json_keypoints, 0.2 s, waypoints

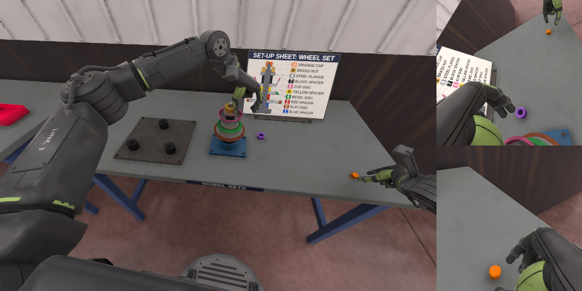R 480 -455 853, 40 30 -87, 59 -81 -1, 23, tips 15 20 124, 15 72 125, 6 44 75, -10 40 66, -21 39 59. L 573 -4 1016, 0 1 -100, -39 92 1, 43, tips 18 -20 124, 24 -78 125, 6 -79 125, -10 -40 66, -22 -40 59. Base. Camera 100 10 1343, 66 11 -74, 17 -99 0
{"right": {"points": [432.9, -490.2, 957.1, 467.9, -437.4, 853.0, 493.1, -472.1, 852.7], "thumb": [15.1, 20.3, 124.1], "index": [15.3, 72.5, 125.1], "middle": [6.5, 43.8, 74.5], "ring": [-9.7, 40.0, 65.7], "little": [-21.2, 38.9, 59.2]}, "left": {"points": [573.3, -4.8, 1136.0, 560.7, 25.6, 1016.4, 585.6, -32.6, 1015.7], "thumb": [17.8, -20.0, 124.2], "index": [23.6, -78.1, 125.2], "middle": [5.9, -78.6, 124.8], "ring": [-9.7, -40.5, 65.9], "little": [-21.8, -39.5, 59.3]}, "base": [0.0, 0.0, 0.000]}

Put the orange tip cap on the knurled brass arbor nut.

{"right": {"points": [433.6, -489.7, 957.2, 468.4, -436.8, 853.0, 493.8, -471.7, 852.7], "thumb": [15.2, 20.1, 124.1], "index": [15.0, 72.1, 125.3], "middle": [5.7, 43.8, 74.8], "ring": [-9.8, 40.7, 65.3], "little": [-21.0, 38.9, 59.3]}, "left": {"points": [566.9, 22.0, 1135.5, 553.0, 54.1, 1015.9, 579.7, -8.1, 1015.2], "thumb": [15.7, -15.5, 124.3], "index": [23.5, -78.2, 125.2], "ring": [-9.7, -40.6, 65.5], "little": [-21.5, -39.5, 58.8]}}
